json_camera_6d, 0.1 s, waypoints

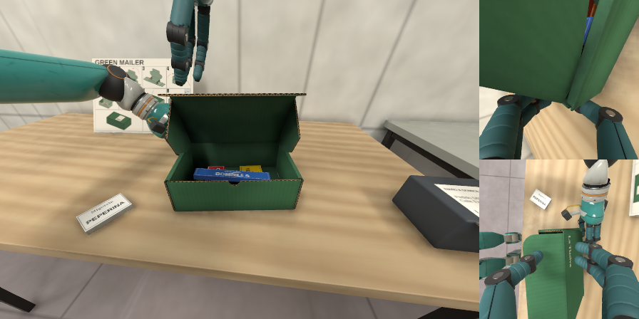R -86 -143 259, -25 81 53, -2 -55 84, 48, tips 0 -33 145, 12 33 146, -12 32 146. L -104 -35 447, 71 55 45, -68 70 23, 22, tips 0 20 146, 12 -19 147, -12 -19 146. Base. Head 0 33. Camera 275, 0 -84 -55
{"right": {"position": [-0.086, -0.143, 0.259], "rotation": [-0.967, -0.198, -0.158, -0.025, -0.548, 0.836], "gripper": 0.048, "thumb": [0.000, -0.033, 0.145], "index": [0.012, 0.033, 0.146], "middle": [-0.012, 0.032, 0.146]}, "left": {"position": [-0.104, -0.035, 0.447], "rotation": [0.188, 0.466, -0.864, -0.681, 0.696, 0.227], "gripper": 0.022, "thumb": [0.000, 0.020, 0.146], "index": [0.012, -0.019, 0.147], "middle": [-0.012, -0.019, 0.146]}, "base": [0.000, 0.000, 0.000], "head": [0.000, 0.577]}

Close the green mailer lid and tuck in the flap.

{"right": {"position": [-0.086, -0.124, 0.266], "rotation": [-0.967, -0.205, -0.148, -0.015, -0.540, 0.841], "gripper": 0.049, "thumb": [0.000, -0.033, 0.145], "index": [0.012, 0.033, 0.146], "middle": [-0.012, 0.032, 0.146]}, "left": {"position": [-0.105, -0.035, 0.447], "rotation": [0.189, 0.466, -0.864, -0.681, 0.696, 0.227], "gripper": 0.022, "thumb": [0.000, 0.020, 0.146], "index": [0.012, -0.019, 0.147], "middle": [-0.012, -0.019, 0.146]}, "base": [0.000, 0.000, 0.000], "head": [0.005, 0.576]}
